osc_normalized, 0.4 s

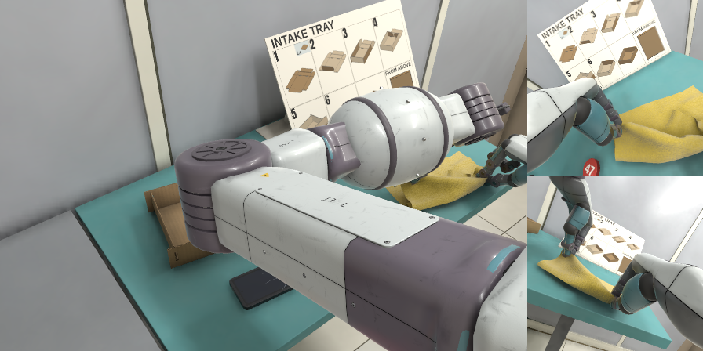R 449 -428 26, 54 3 -84, 83 -16 53, 0, tips 15 49 153, 26 63 155, 9 56 79. L 552 -277 57, -1 -9 -100, -100 10 1, 0, tips 21 -41 152, 28 -58 153, 9 -56 78. Base. Camera 164 459 710, 58 -50 -65, -66 -75 -1

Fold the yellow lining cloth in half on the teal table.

[0.000, 0.000, 0.000, 0.000, 0.000, 0.000, 1.00, 0.000, 0.028, -0.009, 0.002, -0.028, -0.011, 0.000, 0.000, 0.000, 0.093, -0.027, -0.121, 0.000, 0.000, 0.000, 1.00, 0.000, 0.000, 0.000, 0.000, 0.000, 0.000, 0.000, 0.000, 0.000, 0.000, 0.000, 0.000]
